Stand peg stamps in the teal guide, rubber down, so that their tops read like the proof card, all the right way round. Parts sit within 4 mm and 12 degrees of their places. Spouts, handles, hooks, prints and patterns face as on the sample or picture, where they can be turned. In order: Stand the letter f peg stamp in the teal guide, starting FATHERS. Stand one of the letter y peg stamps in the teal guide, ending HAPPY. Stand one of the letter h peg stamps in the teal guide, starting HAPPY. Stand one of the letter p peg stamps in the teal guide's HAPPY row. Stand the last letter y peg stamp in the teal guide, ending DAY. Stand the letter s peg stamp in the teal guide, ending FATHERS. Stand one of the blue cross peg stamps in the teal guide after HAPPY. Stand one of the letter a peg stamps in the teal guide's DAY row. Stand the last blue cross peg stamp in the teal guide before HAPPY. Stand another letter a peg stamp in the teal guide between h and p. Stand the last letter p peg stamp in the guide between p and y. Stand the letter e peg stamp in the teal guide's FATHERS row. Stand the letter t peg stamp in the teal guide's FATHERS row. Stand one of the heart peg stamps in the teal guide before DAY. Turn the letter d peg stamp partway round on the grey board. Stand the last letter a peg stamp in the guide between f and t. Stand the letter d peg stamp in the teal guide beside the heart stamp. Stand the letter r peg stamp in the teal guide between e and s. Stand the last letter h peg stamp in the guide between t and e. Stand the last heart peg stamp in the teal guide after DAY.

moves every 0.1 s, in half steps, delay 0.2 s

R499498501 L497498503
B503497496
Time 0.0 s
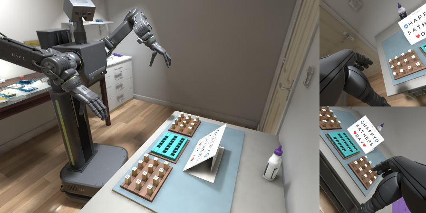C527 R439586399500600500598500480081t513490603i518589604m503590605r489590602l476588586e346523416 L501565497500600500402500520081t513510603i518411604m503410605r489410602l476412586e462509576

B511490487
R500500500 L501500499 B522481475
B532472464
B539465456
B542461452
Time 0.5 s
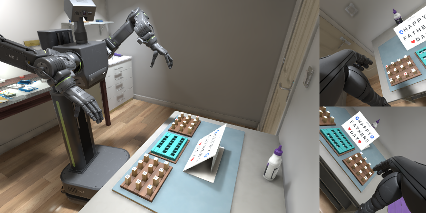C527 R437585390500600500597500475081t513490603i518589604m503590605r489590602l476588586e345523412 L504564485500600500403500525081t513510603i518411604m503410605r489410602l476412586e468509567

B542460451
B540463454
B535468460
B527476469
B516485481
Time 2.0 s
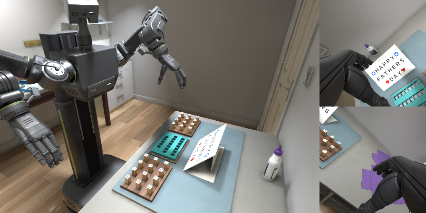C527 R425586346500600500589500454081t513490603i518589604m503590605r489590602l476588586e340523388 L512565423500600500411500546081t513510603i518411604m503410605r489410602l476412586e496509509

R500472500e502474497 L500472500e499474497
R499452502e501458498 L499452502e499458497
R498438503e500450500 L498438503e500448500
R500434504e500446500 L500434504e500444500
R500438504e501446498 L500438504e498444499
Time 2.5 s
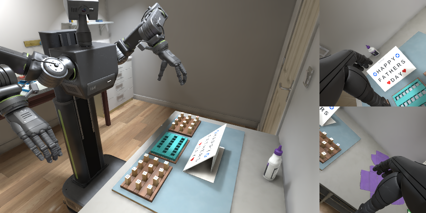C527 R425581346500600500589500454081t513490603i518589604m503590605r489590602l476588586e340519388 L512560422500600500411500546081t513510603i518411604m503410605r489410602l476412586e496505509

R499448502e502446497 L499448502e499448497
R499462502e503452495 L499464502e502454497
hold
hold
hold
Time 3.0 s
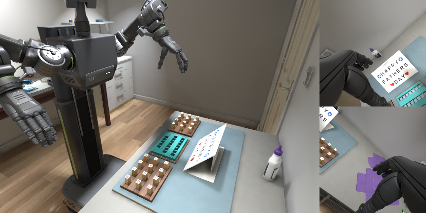C527 R425570346500600500589500454081t513490603i518589604m503590605r489590602l476588586e340508388 L512549423500600500411500546081t513510603i518411604m503410605r489410602l476412586e496494509

hold
E501501
E517507
E545518
E577531
E597539
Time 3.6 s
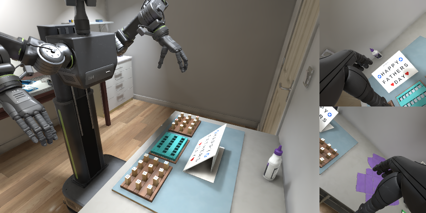C527 R425570346500600500589500454081t513490603i518589604m503590605r489590602l476588586e340506388 L512548423500600500411500546081t513510603i518411604m503410605r489410602l476412586e496492509

E598540
E578532
hold
hold
hold
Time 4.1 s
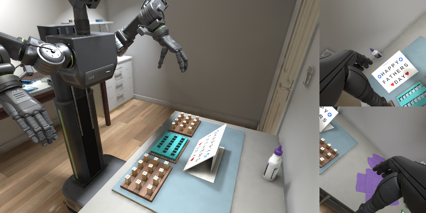C527 R425570346500600500589500454081t513490603i518589604m503590605r489590602l476588586e340506388 L512548423500600500411500546081t513510603i518411604m503410605r489410602l476412586e496492509

hold
hold
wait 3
Li499500500m500511500r500504501
Li497500500m500533492r500524499l501513505
Li496500500m501547473r501550481l504539502
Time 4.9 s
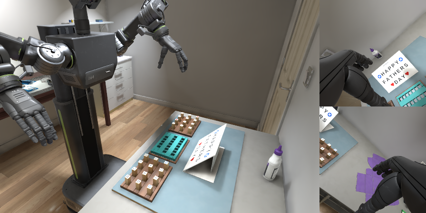C527 R425570346500600500589500454081t513490603i518589604m503590605r489590602l476588586e340506388 L512548423500600500411500546081t513510603i518411604m503411605r489410602l476412586e496492509

Li496500500m502538461r502548459l506552481
Lm502518468r502527457l504538461
Ll502515465
Ll500500483
Lm500500498l500499495
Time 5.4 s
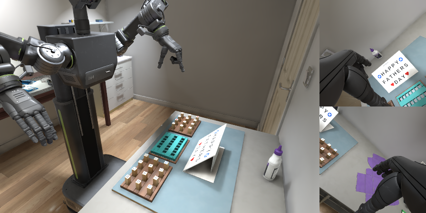C527 R425570346500600500589500454081t513490603i518589604m503590605r489590602l476588586e340506388 L512548423500600500411500546060t513511603i513412604m505463564r491466558l482468556e496492509

Lr500500499l501500498
Ri499500500m500489500r500496501
Ri497500500m500467492r500476499l501487505
Ri496500500m501453473r501450481l504461502
Ri496500500m502462461r502452459l506448481
Rm502482468r502473457l505462461
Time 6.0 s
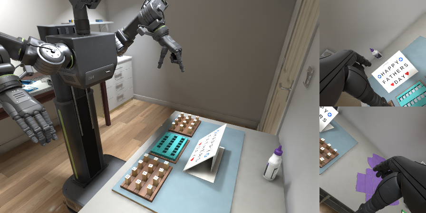C527 R425570346500600500589500454075t513490603i516589604m503565601r489572603l477579590e340506388 L512548423500600500411500546060t513511603i513412604m505463562r491467556l482468550e496492509

Rr501494474l502486467
Rl500499482
Rm500500498l500500496
R499500503r500500499l501500498
R497510504502502499500e497510495
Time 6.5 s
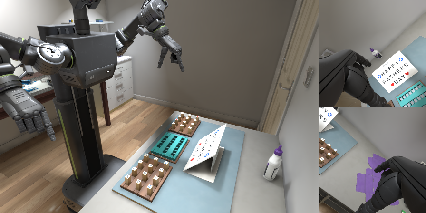C527 R425570346500600500589500454061t513489603i513589604m506537563r491534557l482532552e340506388 L512548423500600500411500546060t513511603i513412604m505463562r491467556l482468550e496492509

R496530505506504499500e489538483
R497554506511508499500l500500499e483566471
R506580512515508499500e484596456
R524598521515506499500e498614445
R548606531512504501500e518624434
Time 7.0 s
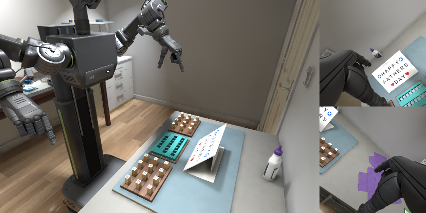C527 R424574346501600503588501452061t513489603i513589604m505537562r491534556l482532551e338511386 L512548423500600500411500546060t513511603i513412604m505463562r491467556l482468550e496492509

R572600539505500502500e539622428
R590584543497496504500e558612425
R596562542489494501500e572588431
R592540538482492500500e575564441 Le501504497
R577522530482494500500e568538453
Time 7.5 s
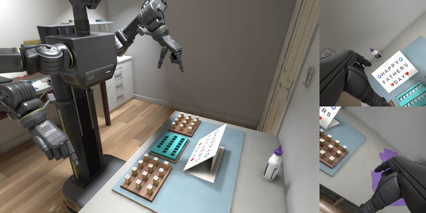C527 R435595352500599511587505450061t513489603i513589604m505537562r491534556l482532551e342536373 L512548422500600500411500546060t513511603i513412604m505463562r491467556l482468550e496492509

R556508521484496499500e554520470
R532502513e532508483
R513500507495498498500e515504494
Re504500500
hold
